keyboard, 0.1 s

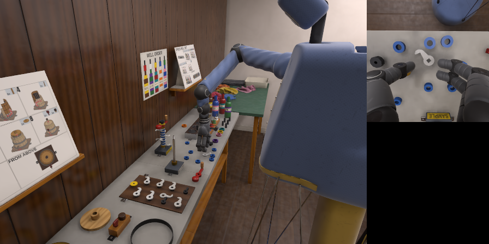R 126 691 1310, 5 100 -1, -40 1 -91, 49, tips 0 -41 168, 15 30 160, -15 30 161. Base. Camera 736, 0 36 93, 100 1 0

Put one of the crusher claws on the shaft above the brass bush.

> x10 thumb 0 4 0
